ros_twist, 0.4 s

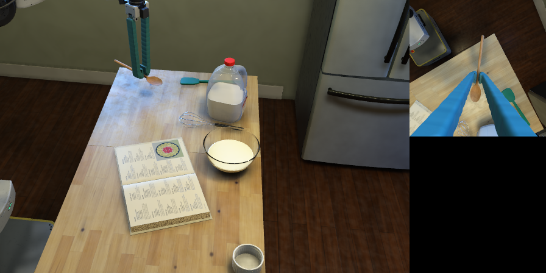R 715 539 101, 0 0 -100, 57 82 0, 8. Camera 1120 -1105 1128, -6 77 -64, 99 10 3

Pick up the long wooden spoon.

twist: {linear: {x: 0.005, y: -0.011, z: 0.003}, angular: {x: 0.00, y: 0.00, z: 0.04}}
gripper: {position: 0.000}
